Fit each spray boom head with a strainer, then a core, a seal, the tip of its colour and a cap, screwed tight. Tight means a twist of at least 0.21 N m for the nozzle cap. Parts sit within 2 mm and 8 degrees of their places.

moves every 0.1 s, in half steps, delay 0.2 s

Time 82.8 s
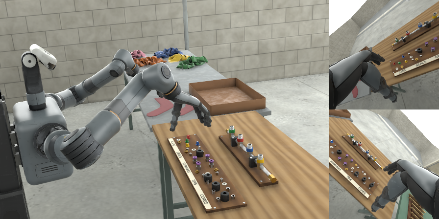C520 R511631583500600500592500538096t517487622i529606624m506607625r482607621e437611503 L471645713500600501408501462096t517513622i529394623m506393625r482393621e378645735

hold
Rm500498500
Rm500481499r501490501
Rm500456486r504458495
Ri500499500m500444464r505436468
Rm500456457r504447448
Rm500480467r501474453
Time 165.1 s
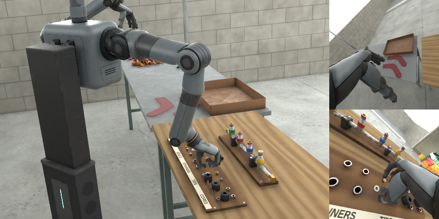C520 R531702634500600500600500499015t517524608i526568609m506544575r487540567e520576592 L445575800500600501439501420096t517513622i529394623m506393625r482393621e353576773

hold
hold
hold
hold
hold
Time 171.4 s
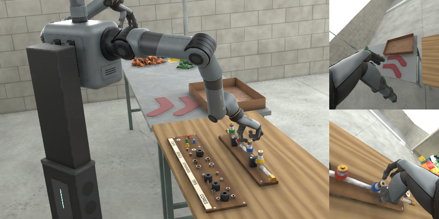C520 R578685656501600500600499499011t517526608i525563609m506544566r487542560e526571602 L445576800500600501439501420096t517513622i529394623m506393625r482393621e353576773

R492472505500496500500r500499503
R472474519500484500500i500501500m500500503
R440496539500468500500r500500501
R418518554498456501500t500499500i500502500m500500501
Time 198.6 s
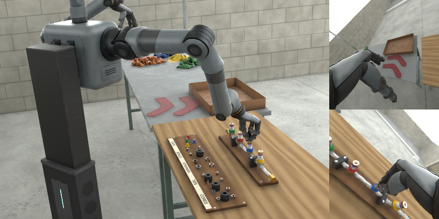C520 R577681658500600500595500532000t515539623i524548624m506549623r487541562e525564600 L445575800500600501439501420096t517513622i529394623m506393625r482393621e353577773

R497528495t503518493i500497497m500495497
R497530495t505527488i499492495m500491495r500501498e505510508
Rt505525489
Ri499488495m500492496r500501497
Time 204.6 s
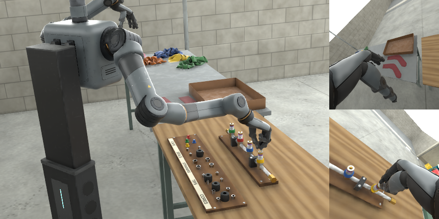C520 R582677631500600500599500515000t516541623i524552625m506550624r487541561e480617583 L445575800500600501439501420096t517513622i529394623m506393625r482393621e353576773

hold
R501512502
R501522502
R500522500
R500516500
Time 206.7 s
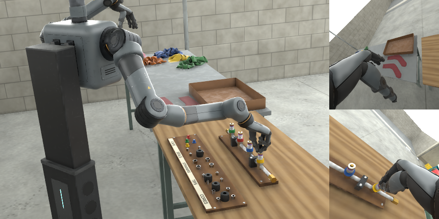C520 R583681631500600500599500515000t515540624i524548624m506549624r487541560e480618585 L445576800500600501439501420096t517513622i529394623m506393625r482393621e353576773

R496458501t502503499i500502500r500499504
R497478499t502506498i500500499m500499499
Rt502508498m500498499r500500501e503492493
Rt502509497i500499499r500501499
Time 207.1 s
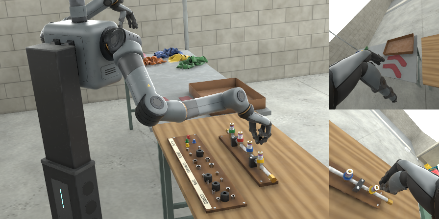C520 R582671631500600500599500515000t515539624i524549624m506550624r487540564e481615582 L445575800500600501439501420096t517513622i529394623m506393625r482393621e353576773

Rt502508498r500500497
Rt501503499i500502500m500500501
Rt502500500i501507502m500499499r500500498
Rt501486502i502519504m500493490
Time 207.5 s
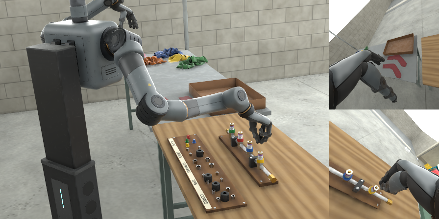C520 R583671631500600500599500515000t515540624i524548624m506550624r487540563e481614581 L445575800500600501439501420096t517513622i529394623m506393625r482393621e353576773

Rt500469502i504541503m500488472r500500502
Rt497457499i504545500m500493459r500500504
Rt501463498i504542496m500500465r500500504
Rt502475496r500500503
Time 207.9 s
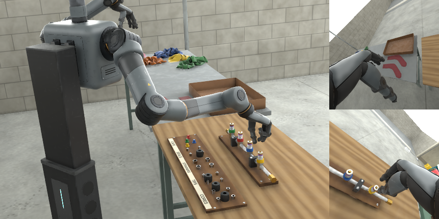C520 R583671631500600500599500515018t516521626i526571629m506539605r487540563e481614581 L445575800500600501439501420096t517513622i529394623m506393625r482393621e353576773

Rt503486497
Rt501494498m500502497
Rm500502497
Rt500501501i500501500
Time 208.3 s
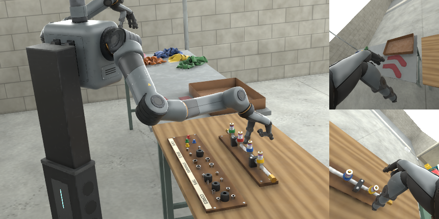C520 R583671631500600500599500515067t517489622i529602625m506542578r487540567e481614581 L445575800500600501439501420096t517513622i529394623m506393625r482393621e353576773

R488496515500494500500
R472490537500488500500t500506502i500499500
R451500561500484500500t500504501i500496500
R434516582500478500500t500505501i500495500
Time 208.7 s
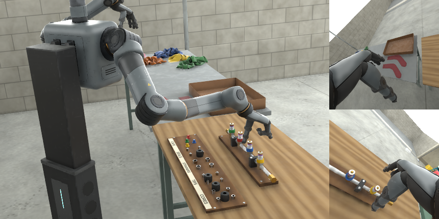C520 R581670634500600500598500518068t517489622i529603625m506544575r487540567e481614581 L445575800500600501439501420096t517513622i529394623m506393625r482393621e353576773

R424526593500474500500t500505500i500494500
R425530594500472500500t500506500i500494500
R425532594500474500500i500494500e493516514
R425532594501474502500t499505500i499493500e498518518
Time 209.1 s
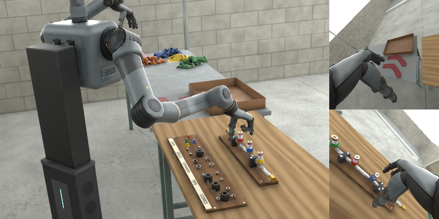C520 R566674652501600499594500534058t517496624i528596625m506544575r487540567e477617582 L445575800500600501439501420096t517513622i529394623m506393625r482393621e353576773

R425532594501472502500t499509500i499494500e496522524
R425530594501472502500t500506500i500493500e498524530
R425530594501474502500t500509500i499494500e500524533
R425532594500474500500t500505500i499493500e502526537
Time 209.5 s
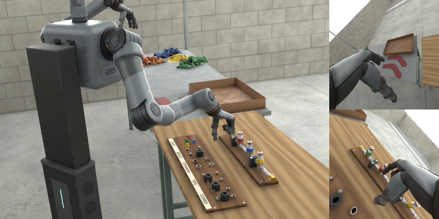C520 R550681673501600499585500553046t516503624i527588625m506544575r487540567e476622587 L445575800500600501439501420096t517513622i529394623m506393625r482393621e353576773

R425532594500474500500t500509500i499490500
R426530591501474502500t500510500i499494500
R426530591501474502500t500509500i499491500
R428532590500474500500t500508500
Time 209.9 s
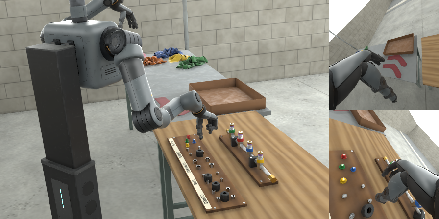C520 R533688694500600499572500569033t517511624i526579625m506544575r487540567e476628595 L445575800500600501439501420096t517513622i529394623m506393625r482393621e353576773

R435530583502476499500t500507500i499490500
R445528569503480501500t500509500i499495500
R461526550501486502500t500503500i499495500
R476524530501490502500t500504500i500497500
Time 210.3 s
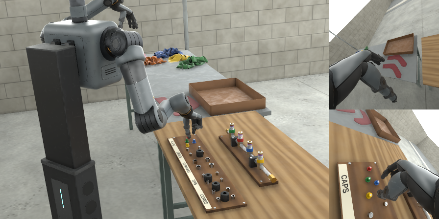C520 R517694713501600500558500581019t517521624i526570625m506544575r487540567e476633607 L445575800500600501439501420096t517513622i529394623m506393625r482393621e353576773

R489516512t501503499i500496499
Rt500500499i500499500
R500500500500500500500t500504499i500496499
R500500500t500511498i499490497m500500497r500500498
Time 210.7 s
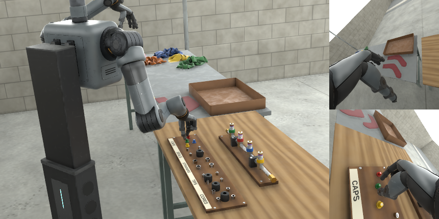C520 R513699719500600500553500585011t517527623i525565624m506544575r487540567e476635612 L445575800500600501439501420096t517513622i529394623m506393625r482393621e353576773

Rt502518495i499483494r500500497
Rt500497501i500504501m500500501r500500501
Rt500492502r500500502
Rt499489503m500500502r500500502
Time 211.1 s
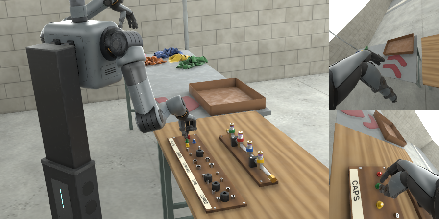C520 R513699719500600500553500585000t518538620i524553621m506544573r487540565e476635613 L445575800500600501439501420096t517513622i529394623m506393625r482393621e353576773

hold
R502508499
R504518499t500502500
R506522501t500506500i500496500
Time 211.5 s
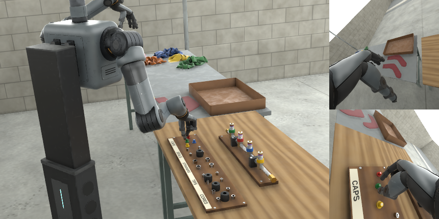C520 R513699719500600500553500585010t517528623i525565625m506544575r487540567e476635613 L445575800500600501439501420096t517513622i529394623m506393625r482393621e353576773

R503522501500502500500t500505500
R500514500t500504500
Rt500504500i500496500
Ri500496500
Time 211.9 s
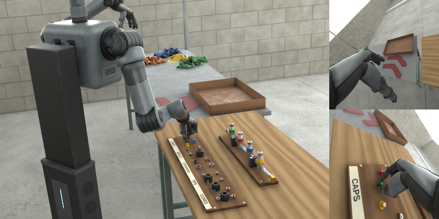C520 R513704719500600500554500584004t517532623i525562625m506544575r487540567e476636614 L445575800500600501439501420096t517513622i529394623m506393625r482393621e353576773

Rt500504500i500496500
Rt500500499i500499500
R500502500t501504498i500496498m500500499r500500499
Rt501506498i500494498m500500497r500500497
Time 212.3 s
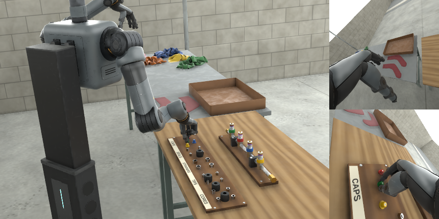C520 R513704719500600500554500584001t517535624i525560625m506544575r487540567e476636614 L445575800500600501439501420096t517513622i529394623m506393625r482393621e353576773

R500500500
Rm500500497r500500497
R511482498m500500497r500500497
R524458496500502500500m500500497r500500497
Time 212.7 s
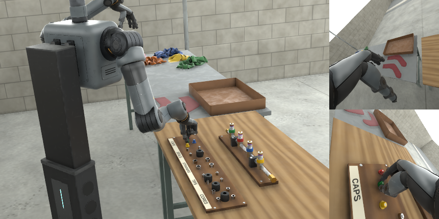C520 R513704719500600500554500584000t517535623i525559625m506544572r487540564e475636614 L445575800500600501439501420096t517513622i529394623m506393625r482393621e353576773

R555444493500508500500m500500497r500500497
R588444485501514502500e549484494
R608446482501516502500m500500497r500501498
R613448483500516500500
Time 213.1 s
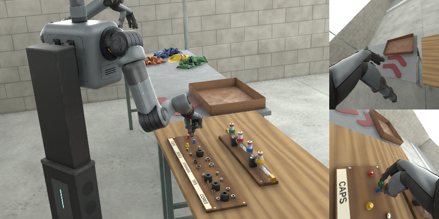C520 R522695717500600500557500582000t517536623i525559625m506544569r487540561e479635613 L445575800500600501439501420096t517513622i529394623m506393625r482393621e353576773

R613450483498516501500
R613450483498516501500m500500498r500501498
R604456484500514500500
R591464486500512500500
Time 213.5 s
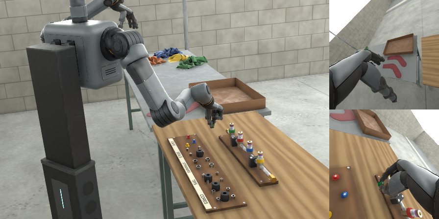C520 R547684713499600500567501574000t517536623i525559625m506544566r487541559e491630614 L445575800500600501439501420096t517513622i529394623m506393625r482393621e353576773

R569480488500510500500
R545496492499508498500
R523502495
hold
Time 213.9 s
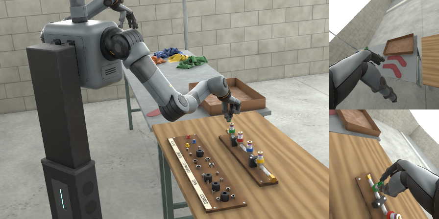C520 R565678711498600500573501568000t517536623i525559625m506544565r487542557e500626618 L445575800500600501439501420096t517513622i529394623m506393625r482393621e353576773

R500500500
hold
hold
R498504501504500499500
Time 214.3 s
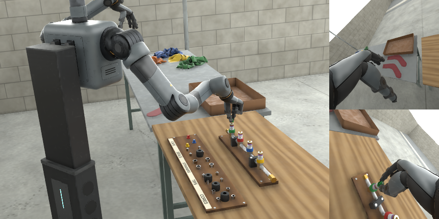C520 R567678710499600499574501568000t517536623i525559625m506544565r487542557e501626618 L445575800500600501439501420096t517513622i529394623m506393625r482393621e353576773

R498510501508500497500
R497512499505500497500
R499512498
R500508500
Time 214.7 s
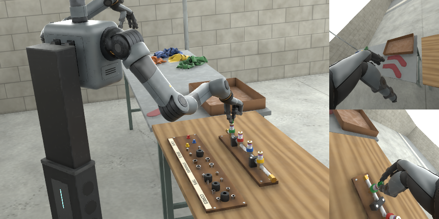C520 R567679711500600503574498568000t517536623i525559625m506544565r487542557e500627618 L445575800500600501439501420096t517513622i529394623m506393625r482393621e353576773

hold
hold
hold
hold
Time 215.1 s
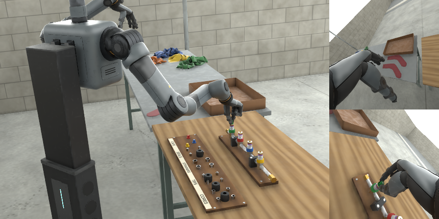C520 R567680711501600503574497568000t516536623i525559625m506544565r487542557e499627618 L445575800500600501439501420096t517513622i529394623m506393625r482393621e353576773

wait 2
Rt501502500i500497499
Rt500499500i500499500
Ri500501500
Rt500498500i500502500
Rt500498500i500503500
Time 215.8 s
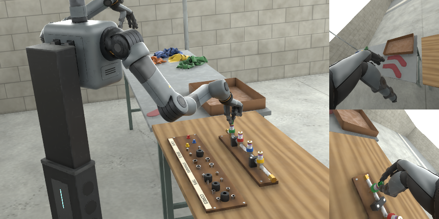C520 R567680711501600503574497568000t516535623i525559625m506544565r487542557e499627618 L445575800500600501439501420096t517513622i529394623m506393625r482393621e353576773

Rt500497500i500503500
Rt500496500i500505500
hold
Rt500497500i500502500m500499503r500499503
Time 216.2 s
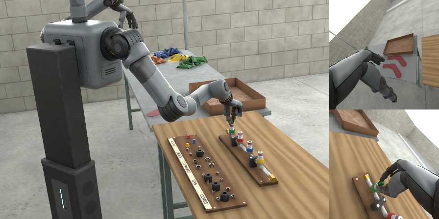C520 R567681711501600503574498568004t516533623i525562625m506544565r487542557e499627618 L445575800500600501439501420096t517513622i529394623m506393625r482393621e353576773

Rm500500506r500499505
Rt501498500m500500506r500499505
R500498500m500500506r500499506
R500488500m500500504
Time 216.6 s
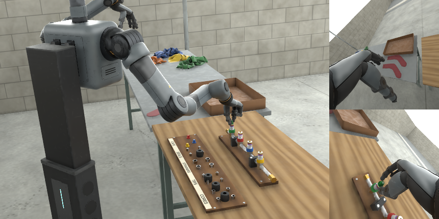C520 R567681711501600503574498568009t516529623i525565625m506544568r487541560e499627618 L445575800500600501439501420096t517513622i529394623m506393625r482393621e353576773

R498470501m500500503
R477472508500496500500m500500502r500500502
R440494522500490500500r500500501
R414520533498486501500
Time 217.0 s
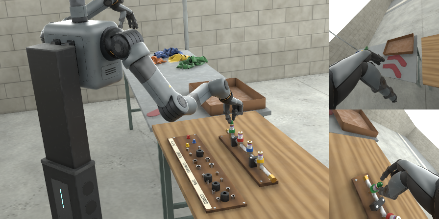C520 R567678711501600503574497568010t517528623i525565625m506544574r487540566e499627617 L445575800500600501439501420096t517513622i529394623m506393625r482393621e353576773

R403536537498484501500
R401542539498484501500
R400544537498484501500e470516505
R402544536498484501500
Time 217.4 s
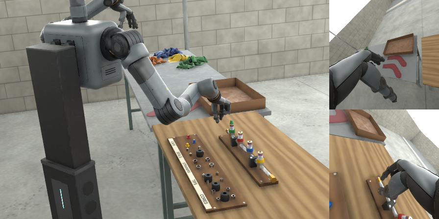C520 R550680717500600503567498574010t517528623i525565625m506544575r487540567e494630617 L445575800500600501439501420096t517513622i529394623m506393625r482393621e353576773

R404544536498484501500
R414542533498486501500
R427540527500488500500
R447534521500490500500
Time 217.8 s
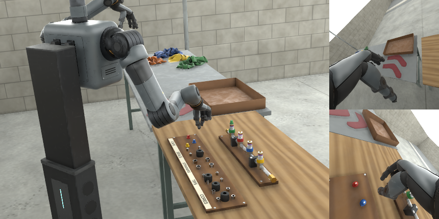C520 R528690725500600501557500582010t517528623i525565625m506544575r487540567e487634619 L445575800500600501439501420096t517513622i529394623m506393625r482393621e353576773

R467528512500494500500
R484520505
hold
hold
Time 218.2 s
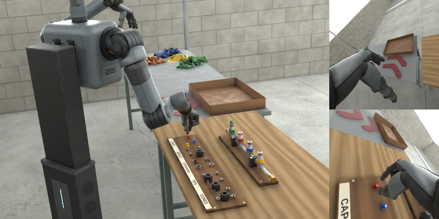C520 R516697730500600500551500586010t517528623i525565625m506544575r487540567e482636622 L445575800500600501439501420096t517513622i529394623m506393625r482393621e353576773

hold
hold
hold
R503512501
R503522501497498499500t500501500i500498500
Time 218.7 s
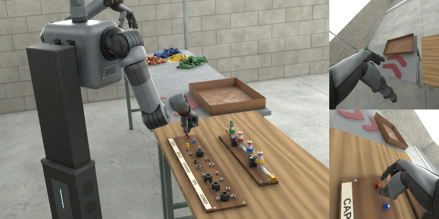C520 R515699730500600501551500586010t517528623i525565625m506544575r487540567e481636623 L445575800500600501439501420096t517513622i529394623m506393625r482393621e353576773

R501522502t500504500i500495500
R501518502500500500500
R500512500i500495500
Rt500503500i500495500
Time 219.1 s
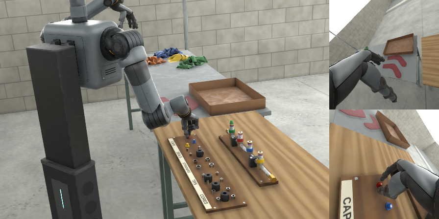C520 R516703730500600499550501586006t517530623i525562625m506544575r487540567e481636624 L445575800500600501439501420096t517513622i529394623m506393625r482393621e353576773

Ri500495500
Rt500503501i500495500
Rt500501500i500497499
Rt501505498i500494497m500500497r500500498
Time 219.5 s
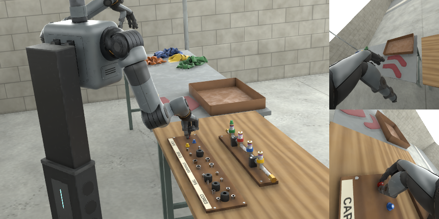C520 R516704730500600500551500586002t517532623i524558625m506544575r487540567e481637624 L445575800500600501439501420096t517513622i529394623m506393625r482393621e353576773

Rt501506497r500500497
Rt501509498i499493498m500500497
R502496499m500500497r500500497
R509478492500502500500t501507499m500500497r500500497
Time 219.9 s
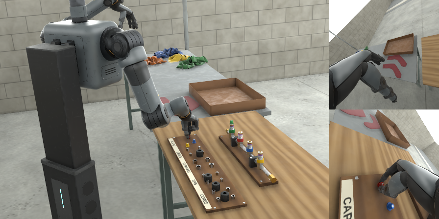C520 R516704730500600500551500586001t517533623i524556624m506544572r487540564e481637624 L445575800500600501439501420096t517513622i529394623m506393625r482393621e353576773

R521458484500504500500i500492497m500500497
R545454463500510500500m500500497r500500497
R570458442500516500500
R580462433501518502500m500500497r500501498
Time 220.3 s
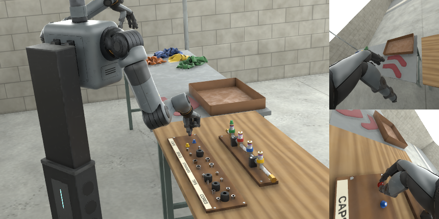C520 R519698728500600500553500585000t516534623i524556625m506544569r487540561e482636622 L445576800500600501439501420096t517513622i529394623m506393625r482393621e353576773

R585464432501518502500
R587466431498518501500e527476461
R585466432498518501500t503507499m500501499r500501499e526474464
R585464432500520500500e524476467
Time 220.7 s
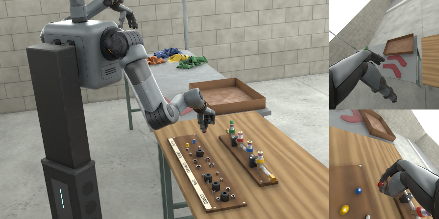C520 R537690713499600500564500577000t516534623i524556625m506544566r487541559e486632613 L445575800500600501439501420096t517513622i529394623m506393625r482393621e353576773

R584466431500520500500
R584468431497518499500
R582468435497518499500
R572474441500516500500
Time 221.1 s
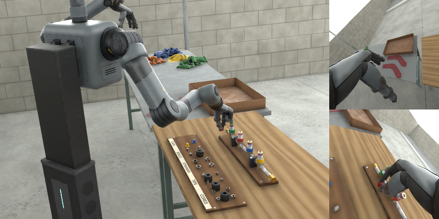C520 R556682698499600500574501567001t516533624i524556625m506545565r487542558e491627605 L445576800500600501439501420096t517513622i529394623m506393625r482393621e353576773

R558484453500512500500
R540496467500508500500
R526504481500506500500
R511504491
